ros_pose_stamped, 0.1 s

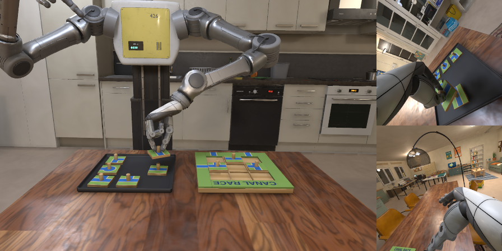R 593 -150 493, 22 75 -62, 98 -18 13, 104, tips 9 -10 133, 25 112 135, 7 113 135, -11 113 131. L 587 83 88, 35 -2 -94, -6 100 -4, 0, tips 17 -39 134, 17 -62 136, 7 -47 71, -11 -44 63. Camera 1333 140 351, -97 5 -25, 5 100 1
right_pose: {position: {x: 0.5934, y: -0.1496, z: 0.4931}, orientation: {x: -0.674, y: -0.597, z: -0.368, w: 0.233}}
right_gripper: {position: 0.1037}
right_thumb: {thumb_x: 0.0088, thumb_y: -0.0099, thumb_z: 0.1331}
right_index: {index_x: 0.0249, index_y: 0.1122, index_z: 0.1349}
right_middle: {middle_x: 0.0065, middle_y: 0.1127, middle_z: 0.1353}
right_ring: {ring_x: -0.0114, ring_y: 0.1131, ring_z: 0.1314}
left_pose: {position: {x: 0.5875, y: 0.0835, z: 0.0876}, orientation: {x: -0.035, y: 0.983, z: -0.016, w: 0.178}}
left_gripper: {position: 0.0001}
left_thumb: {thumb_x: 0.0166, thumb_y: -0.0385, thumb_z: 0.1342}
left_index: {index_x: 0.0173, index_y: -0.0622, index_z: 0.1357}
left_middle: {middle_x: 0.0068, middle_y: -0.0474, middle_z: 0.0711}
left_ring: {ring_x: -0.0106, ring_y: -0.0444, ring_z: 0.0629}

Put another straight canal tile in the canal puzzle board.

right_pose: {position: {x: 0.5935, y: -0.1497, z: 0.4930}, orientation: {x: -0.674, y: -0.597, z: -0.368, w: 0.232}}
left_pose: {position: {x: 0.5891, y: 0.1234, z: 0.0861}, orientation: {x: -0.116, y: 0.978, z: -0.001, w: 0.174}}
left_gripper: {position: 0.0000}
left_thumb: {thumb_x: 0.0175, thumb_y: -0.0481, thumb_z: 0.1314}
left_index: {index_x: 0.0181, index_y: -0.0530, index_z: 0.1324}
left_middle: {middle_x: 0.0067, middle_y: -0.0484, middle_z: 0.0688}
left_ring: {ring_x: -0.0106, ring_y: -0.0453, ring_z: 0.0611}
